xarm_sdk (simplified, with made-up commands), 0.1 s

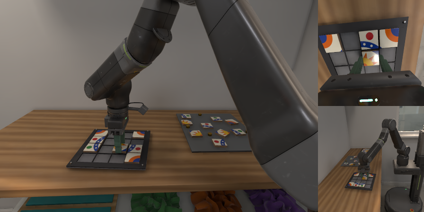R 482 372 34, 0 0 -100, -100 8 0, 47. Base. Camera -71 276 387, 94 -7 -34, -6 -100 3
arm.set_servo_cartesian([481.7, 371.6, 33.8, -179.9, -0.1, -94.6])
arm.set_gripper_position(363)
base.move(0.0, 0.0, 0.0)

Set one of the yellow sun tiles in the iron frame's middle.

arm.set_servo_cartesian([481.8, 371.1, 30.2, -179.9, 0.0, -94.7])
arm.set_gripper_position(293)
